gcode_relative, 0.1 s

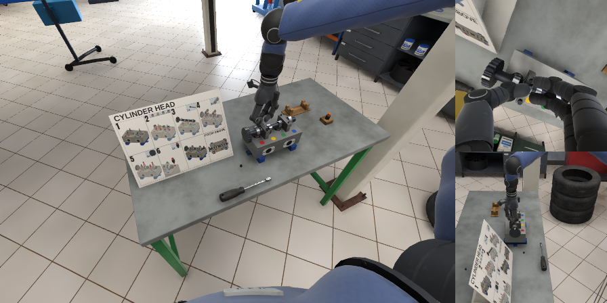R 744 -298 982, 0 0 -100, 58 -81 0, 0, tips 0 -13 158, 15 12 161, -15 7 158. Base. Head -12 49. Camera 133 -23 1541, 64 -13 -76, -21 -98 0

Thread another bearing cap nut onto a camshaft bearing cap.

G91 G1 X0.1 Y-0.1 Z-1.7 A0.0 B0.0 C0.0 S0.0
